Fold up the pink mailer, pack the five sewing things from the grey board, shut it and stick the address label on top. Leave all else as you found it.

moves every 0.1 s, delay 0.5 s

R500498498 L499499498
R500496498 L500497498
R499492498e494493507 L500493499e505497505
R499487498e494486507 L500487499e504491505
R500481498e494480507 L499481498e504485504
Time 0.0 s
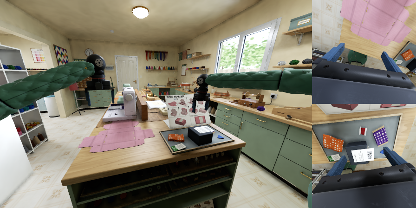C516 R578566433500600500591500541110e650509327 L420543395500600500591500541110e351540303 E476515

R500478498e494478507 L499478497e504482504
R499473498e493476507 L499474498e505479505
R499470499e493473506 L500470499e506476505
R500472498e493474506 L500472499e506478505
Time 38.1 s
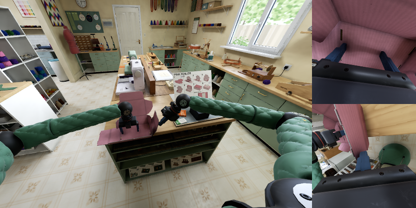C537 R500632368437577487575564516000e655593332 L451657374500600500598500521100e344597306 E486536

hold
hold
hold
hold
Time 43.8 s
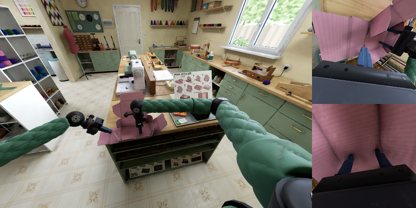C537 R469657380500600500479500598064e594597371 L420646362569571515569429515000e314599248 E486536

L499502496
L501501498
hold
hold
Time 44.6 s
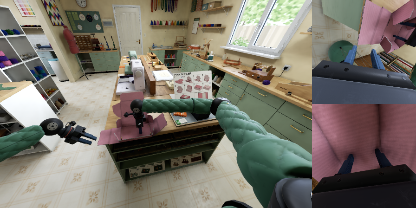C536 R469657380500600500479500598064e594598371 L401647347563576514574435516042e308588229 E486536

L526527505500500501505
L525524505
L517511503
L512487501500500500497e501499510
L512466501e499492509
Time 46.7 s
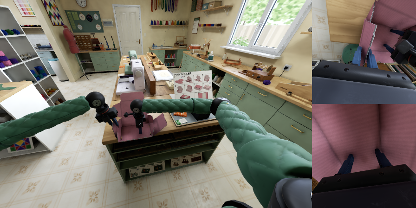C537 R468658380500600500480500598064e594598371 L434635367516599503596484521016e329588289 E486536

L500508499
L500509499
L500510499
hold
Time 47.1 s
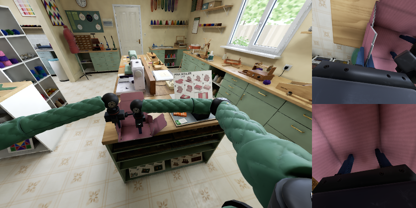C537 R468658380500600500480500598064e594598371 L435639368500600500598500521003e333588296 E486536

hold
R502489498499500499500
R502467498497500499511
R502451500497501500500
R505451500497501500522
R510462501498501499500
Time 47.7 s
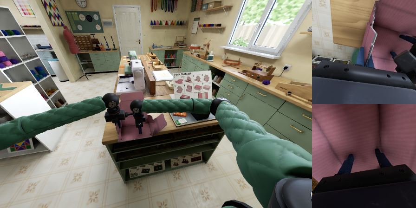C536 R468658380500600500479500598064e593598371 L435640369500600500598500521003e333588296 E486536

R516473504498501499507e510484501
R527484508497501499500
R537488513497501500509
R538493512497501500500
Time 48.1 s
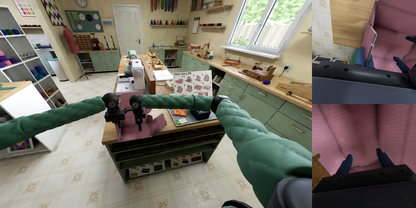C537 R469647379501600497480503598075e594593372 L435639368500600500598500521003e333587295 E486536

R532497510497501500508
R520500506
R511503503499500499500
R504509501498500499500
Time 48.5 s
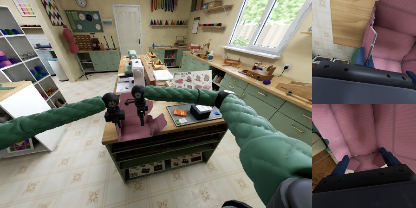C537 R475634381502600494481507598093e600586372 L435639368500600500598500521003e333587295 E486536

R502513501497500499500
R501512500496500499500
R501508497496499499500
R501503487498496500500
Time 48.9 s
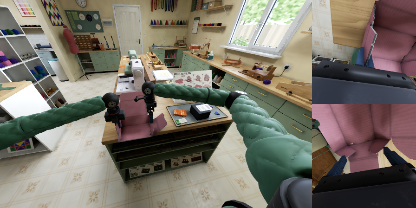C537 R488633386501599490483511598110e611585367 L435639368499600500598501521003e332587295 E486536

R500503475499493500500
R500506469497491499500e498504500
R500510470496491499500
R500515481502494501500
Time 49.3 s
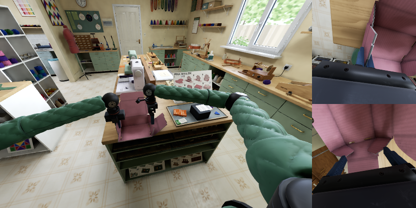C537 R490638386503599485483515597110e611587367 L435639368500600500598500521003e333587295 E486536

R499517491508497503500
R496514500506501502500
R494511505500505500484
R492511507497509499500
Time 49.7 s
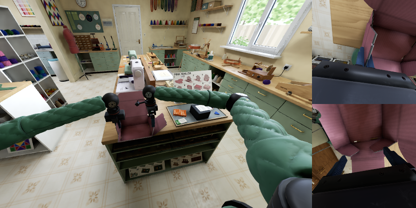C537 R490637379504599486475515596109e611587367 L435639368499600500598501521003e332588296 E486536

R492513508499510500461
R494514507502506500500
R497513504505501501500
hold
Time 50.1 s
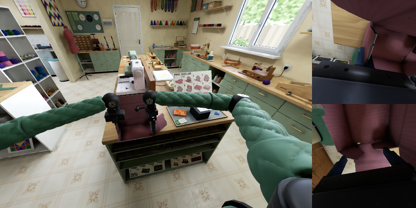C536 R489640376501600496471504596109e614589366 L435640369499600500598501521003e333588296 E486536

R500511500
hold
hold
L503509499500500498515
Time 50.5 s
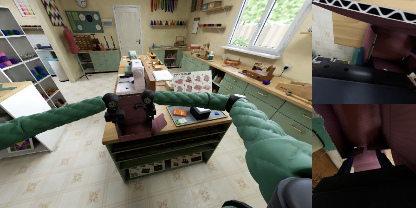C537 R486641379501600497482503598066e611590367 L435639369499600500598501521003e333587296 E486536

L503509499500500498509
hold
hold
L499496499502500498500
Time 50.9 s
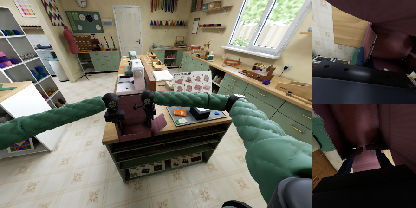C536 R486641380500600500482500598066e611590367 L435640369499600500598501521003e333588296 E486536

L493485499506501491500
L485474499510502482500
L476472499514504478500
L469476499517504478500e465500434
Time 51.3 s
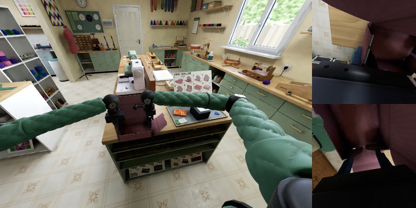C537 R486641379500600501482499598066e611589367 L435642368500600500598500521012e333589295 E486536

L464480500519504479500e467498429
L461484502520505481500
L463490503518504484500
L466497503517504488500
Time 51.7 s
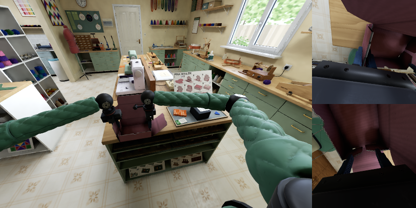C537 R486641379499600501482499598066e611589366 L431635368517598510597481518012e323589279 E486536

L465510506518503492500
L464520508517503496495
L472520507514502498500
R502511500 L484515504509501499500
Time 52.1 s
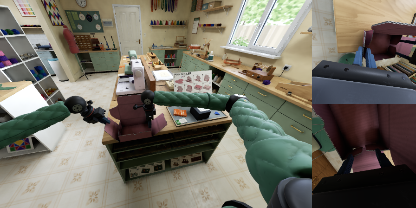C537 R486641379500600500482499598066e612590367 L418628369542586530589455504012e313587257 E486536

L495510502505500500500
L502509503503500500500
R502512500 L512513504502500500500
L521515504501500500495
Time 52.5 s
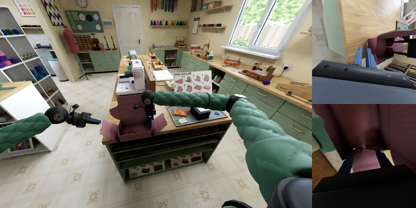C536 R486641380500600500482500598066e612590367 L401633372554569548582445485008e309589235 E486536

L529503505e506510521
L532487506e506506524
L534477506e506504526
L535475505
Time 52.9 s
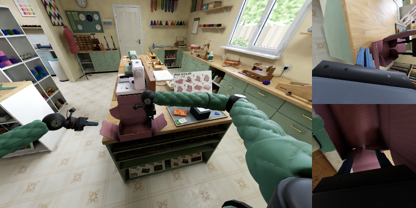C536 R486641380500600500482499598066e612590367 L399637373555565553582446481003e309590234 E486536

L536478506
L538482507
L540489507
L538493507
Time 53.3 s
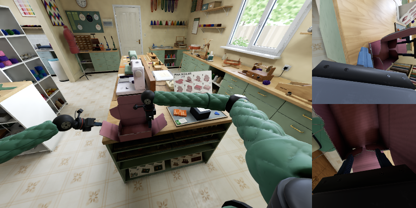C536 R486641380500600501482499598066e612590367 L409638376555564553582446480000e311594241 E486536

L522498505500499502500
L504501502500498503527
L495503501499497504500
L496505501499497505540
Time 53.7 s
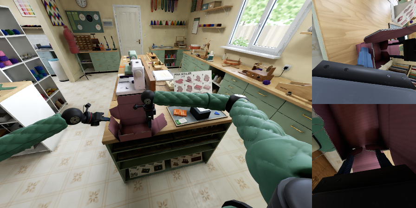C536 R486641380499600501482499598066e612590367 L426629379555564553582446480000e315597255 E486536

L506508502498495508539
L516511503498493511531
L520514503498493512500e516509531
L517516502499494510504
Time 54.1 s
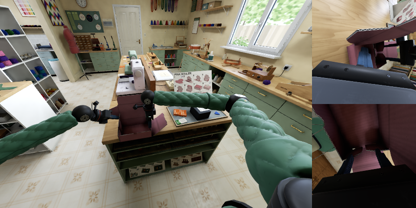C537 R486641380499600501482499598066e611590367 L432629380552566554584448482003e317599260 E486536

L513519500499495507500
L509523499498495506494
L504524498498495508500
L500523497498493511484
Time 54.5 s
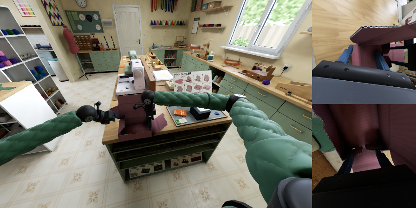C536 R486641380500600501482499598066e612589367 L435633382539573556591459491066e322602268 E486536

L498518496498492512500
L499516496497492512490e513505520
L497513497497492513500
L498513497497492513490
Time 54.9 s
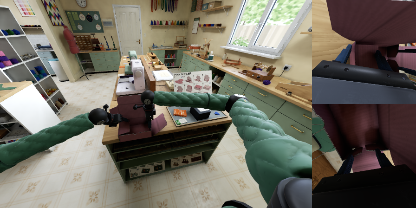C537 R486641380499600501482499598066e611590367 L439641382528577557594467498069e325606273 E486536

L497507497497492513500
L498502497497493511490
L496497498498496506490
L497496498499499501490
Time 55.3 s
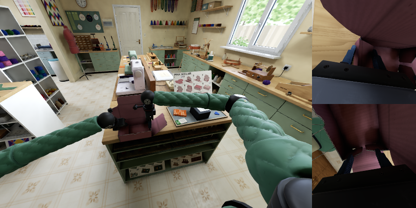C536 R486641380499600501481499598066e611590367 L437648381509582557598483509044e329609279 E486536

L497496499500501499490
L498497499500502498490
L499496499500501499490
L500496499500501500490
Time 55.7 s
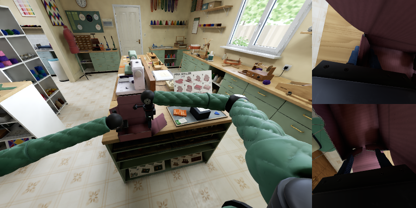C537 R486641379499600501482499598066e611590367 L435652379487583554598502520028e334609286 E486536

L501496500500501501491
L501497500500500501491
L502498500500500501492
L502499500500501501493
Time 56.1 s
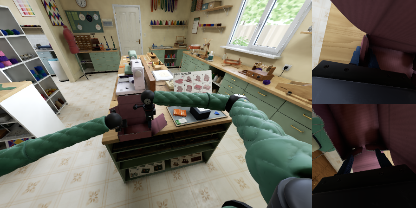C537 R486641380499600501481499598066e611590367 L434650379489584554598500520021e333609285 E486536

L502498500500501501493
L502498500500501500493
L503498500500501500494
L503498499500501500495
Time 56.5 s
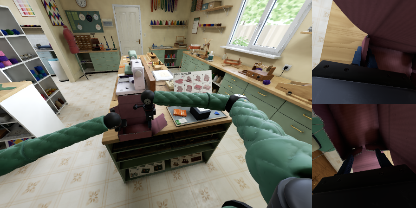C537 R486641380500600501482499598066e611589367 L434650379490584554598499520015e333609284 E486536

L504498499500501500495
L504498500500501499495
hold
L504498500
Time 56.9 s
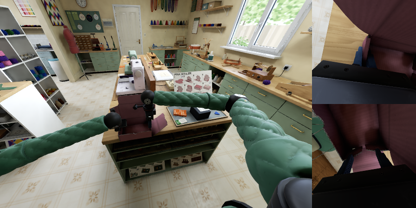C537 R486641380500600501482499598066e611589367 L434650379489584553598500520011e333609284 E486536

L505502499
L505507500501501499507e501502500
L504513501502501499500
L504518502503501500500
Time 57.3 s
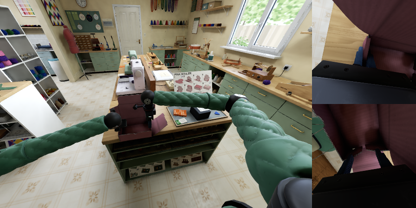C537 R486641380500600501482499598066e611589367 L434650379488584553598501520009e333608285 E486536

L503523504504501500500
L503520504504501500500
L503517504
R502508499 L503515504
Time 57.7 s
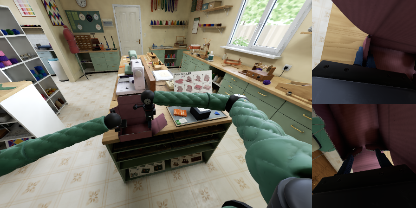C537 R486641380500600501482499598066e611590367 L434651379489584554598500520009e333609285 E486536

R502491499500502500500 L503511502502501500500
R504472499500503502500 L503506501501501499490
R510462499500509506500e518485495 L503505501
R517466500501515509487 L502505500502500500500
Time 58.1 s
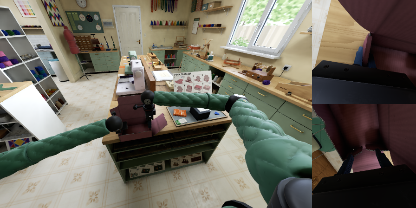C536 R485642380500600501482499598066e611590368 L434655381488582556598501520010e333611285 E486536

R523476501501520513500
R526483502501523515473
R527488504501524515500
R526490505501523515486
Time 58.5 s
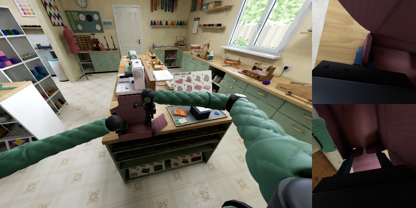C537 R486637380499600500484499599068e612588367 L434655379489583554598500519010e333611284 E486536

R525494506500523516500
R525497507499523516488
R524502510498522517500
R523506512496521518494
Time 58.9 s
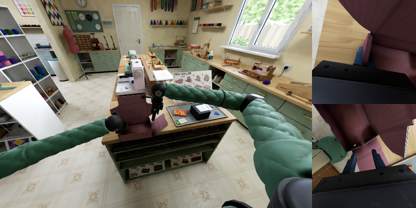C537 R495626380482598504512498599041e628585358 L434655379489583554598500519009e333611283 E486536

R523513514494520520500
R522517516493519520500e528501466
R522520517492519521500
R520520517492518520500
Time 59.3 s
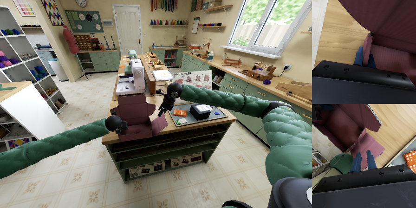C537 R507624384461591515548506588015e650587339 L434655379489583554598500519009e333611283 E486536

R515518514494514517500
R509513510496510512492
R503510505497507508500
R497509501498505505500
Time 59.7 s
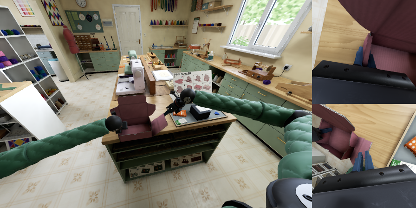C537 R515629389445581520565526572008e661587327 L434655379489583554598500519009e333611283 E486536

R487513498
R478515496500501501500
R471502495500501501500
R467485493
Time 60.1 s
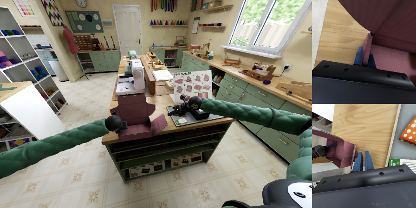C537 R522636396431568526569549554008e667587317 L434655379489583554598500519009e332611283 E486536

R466475492
R466474492e478509525
R463476492e475510527
R462482492e472513527
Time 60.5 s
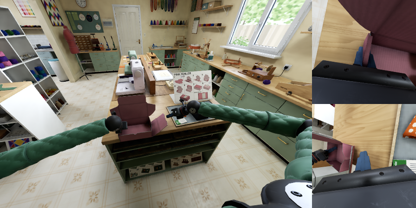C537 R516642396429565528569554549000e664593321 L434655379489583554598500519009e332611283 E486536

R459488491
R462493492
R478497496501501499500
R495501500501502497527
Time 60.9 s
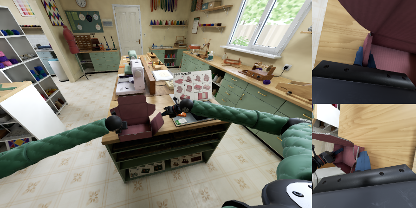C537 R503634393429564529569554549000e658596327 L434655379489583554598500519009e333611283 E486536

R505503502501502496500
R504504502501503495540
R495508500501505492540
R485511497502507489536
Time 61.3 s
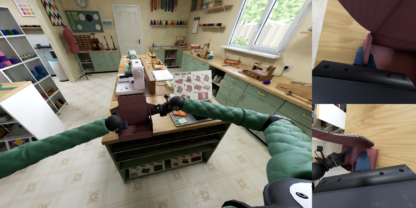C537 R488629390429565529569554549000e647602337 L434655379489583554598500519009e333611283 E486536

R482514495502507489500
R484516495502507490504
R488520496502505492500
R491522495501504493493e481513509
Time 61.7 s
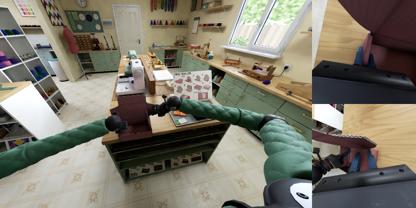C537 R487630391434568532573549547031e644603339 L434655379490583554598500519009e333611283 E486536

R497523496501505492500e482510508
R502522496502507490482e481509508
R504518497503508488500
R504516497502508488491
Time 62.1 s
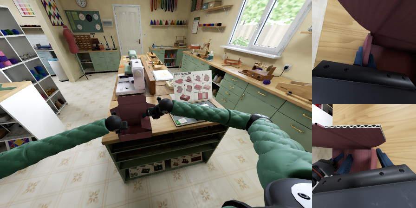C537 R481637390450576541585535540071e631610347 L434655379489583554598500519009e333611283 E486536

R505513498502508487500
R505512498502508487490
R505505499503509487500
R505501499502508488490
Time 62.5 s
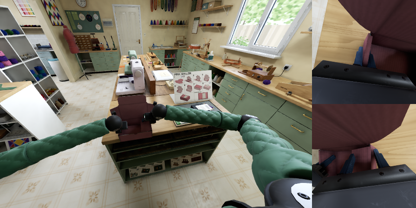C537 R480646389461580545591525534053e626612349 L434655379489583554598500519009e333611283 E486536

R506497500501504493489
R505496500500501498490
R505496500500499501490
R504497500499499502490
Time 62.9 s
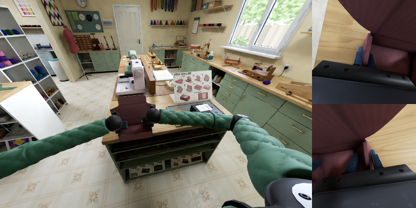C537 R483651389481583552597507524035e618615353 L434655379489584554598500519009e333611283 E486536

R502496500499499501490
R501496500500500499490e498495504
R500496500501500499491e497496504
R500497499501499499492
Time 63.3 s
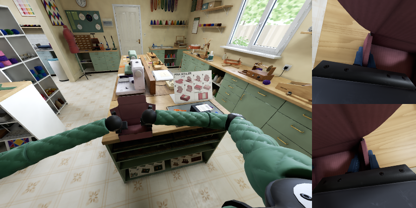C537 R484651388492584554598498518025e614615355 L435655379490584554598499519009e333611283 E486536

R500498499500499499493
R499498498500500499494
R498498498500500500495
R498498498500499501495
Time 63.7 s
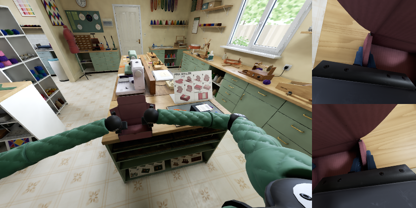C537 R485650389489584553598501519014e616613355 L434655379490583554598499519009e333611283 E486536

R498499498
R498503498
R498509498500500501507
R498515499501500501500
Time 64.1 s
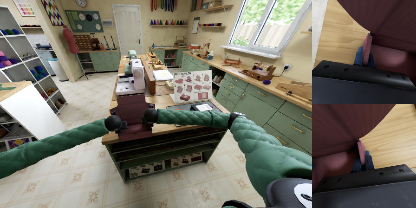C537 R485650389491584554598499519009e616613355 L434655379490583554598499519009e333611283 E486536

R497519501503500501500
R497520503504500501500
R497517502505500501500
R497516502
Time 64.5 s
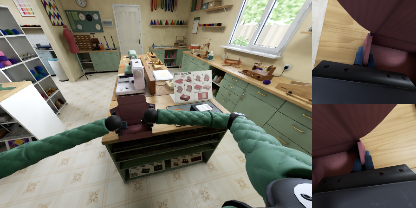C537 R485651389490584554598499519009e616613355 L434655379489584554598500519009e333611283 E486536

R498514502504500501500 L502504501
R498508500502500500500 L502502500502500500500
R498502498500500500490e498500502 L502500500501500500500
R498499498500500500500 L501499499
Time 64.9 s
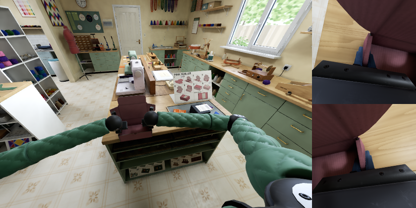C536 R485655390490583555598499519010e616616354 L434655380489584554598500520009e333611284 E486536

R498498498500500500500 L501497499500500499500
R498497499
R498497500 L502496500
R498497502 L502496503e503497505
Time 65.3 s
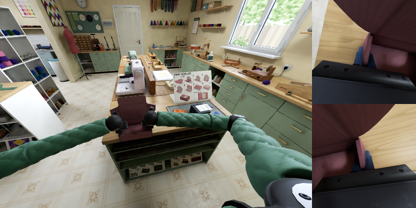C536 R485655390490583554598499519010e616616354 L434655380489584554598501520009e333611284 E486536

R497497508500500501500 L501497509e503496507
R495498519 L499498519
R493499527 L497499528
R492499531 L496498532
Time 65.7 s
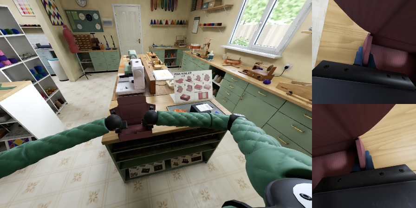C537 R485654389490584554598499519009e616615354 L434654379489584553598500520009e333610283 E486536

R492499531e487496508 L496498532
R492498531 L496497531
R493497528 L496497528
R495498518 L498498519e508499512
